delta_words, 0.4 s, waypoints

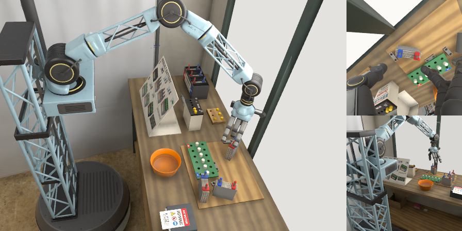R 402 977 978, -1 100 1, -47 0 -88, 88, tips 0 -57 176, 30 125 157, 0 55 178, -30 122 159. Base. Camera 1168, 5 68 73, 100 -8 0

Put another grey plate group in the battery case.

R right 7 down 11 near 19 cw 5 close 1t500500500i500500500m500501500r500504496 B500500500
